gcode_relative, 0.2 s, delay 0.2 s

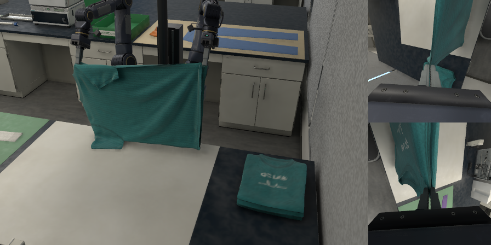R 336 -313 428, 52 0 -85, 85 0 52, 4. L 338 311 493, 53 0 -85, -85 0 -53, 2. Base. Camera 1818 608 1128, -82 -22 -53, -26 97 0

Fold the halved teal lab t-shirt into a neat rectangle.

T1 G91 G1 X-0.6 Y1.1 Z6.7 A0.3 B-0.9 C0.0 S0.0
T2 G91 G1 X-0.5 Y0.1 Z6.6 A0.1 B-1.0 C0.0 S1.9
